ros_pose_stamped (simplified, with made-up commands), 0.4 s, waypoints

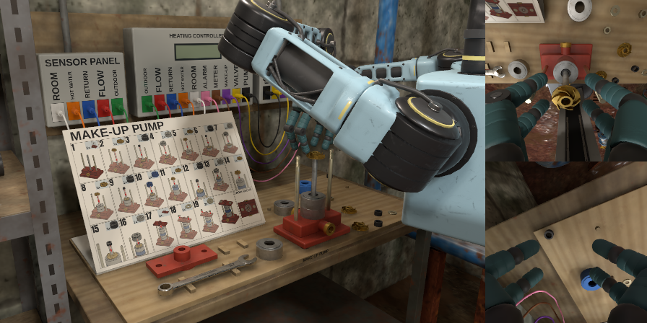R 518 -445 127, 1 0 -100, -81 59 0, 53, tips 19 -35 117, 19 35 118, -19 35 118, -19 -35 118. L 395 -61 227, 0 0 -100, -25 -97 0, 42, tips 19 29 131, 19 -29 131, -19 -29 131, -19 29 131. Base. Camera -110 757 464, 63 -73 -28, -76 -65 0
right_pose: {position: {x: 0.5177, y: -0.4447, z: 0.1268}, orientation: {x: -0.453, y: 0.892, z: -0.001, w: 0.003}}
right_gripper: {position: 0.0533}
right_thumb: {thumb_x: 0.0185, thumb_y: -0.0348, thumb_z: 0.1175}
right_index: {index_x: 0.0186, index_y: 0.0347, index_z: 0.1178}
right_middle: {middle_x: -0.0186, middle_y: 0.0352, middle_z: 0.1178}
right_ring: {ring_x: -0.0186, ring_y: -0.0350, ring_z: 0.1176}
left_pose: {position: {x: 0.3946, y: -0.0613, z: 0.2275}, orientation: {x: 0.992, y: -0.125, z: 0.000, w: 0.000}}
left_gripper: {position: 0.0415}
left_thumb: {thumb_x: 0.0186, thumb_y: 0.0289, thumb_z: 0.1312}
left_index: {index_x: 0.0186, index_y: -0.0289, index_z: 0.1312}
left_middle: {middle_x: -0.0186, middle_y: -0.0291, middle_z: 0.1313}
left_ring: {ring_x: -0.0186, ring_y: 0.0291, ring_z: 0.1313}
base: {forward: 0.0000, left: 0.0000, turn_left: 0.000}

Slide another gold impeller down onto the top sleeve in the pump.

right_pose: {position: {x: 0.5177, y: -0.4445, z: 0.1269}, orientation: {x: -0.453, y: 0.892, z: -0.002, w: 0.003}}
right_gripper: {position: 0.0537}
right_thumb: {thumb_x: 0.0185, thumb_y: -0.0350, thumb_z: 0.1175}
right_index: {index_x: 0.0186, index_y: 0.0350, index_z: 0.1179}
right_middle: {middle_x: -0.0186, middle_y: 0.0356, middle_z: 0.1174}
right_ring: {ring_x: -0.0186, ring_y: -0.0355, ring_z: 0.1175}
left_pose: {position: {x: 0.3948, y: -0.0602, z: 0.2258}, orientation: {x: 0.992, y: -0.125, z: -0.037, w: -0.004}}
left_gripper: {position: 0.0171}
left_thumb: {thumb_x: 0.0186, thumb_y: 0.0159, thumb_z: 0.1312}
left_index: {index_x: 0.0186, index_y: -0.0169, index_z: 0.1312}
left_middle: {middle_x: -0.0186, middle_y: -0.0170, middle_z: 0.1313}
left_ring: {ring_x: -0.0186, ring_y: 0.0170, ring_z: 0.1312}
base: {forward: -0.0001, left: 0.0000, turn_left: 0.000}
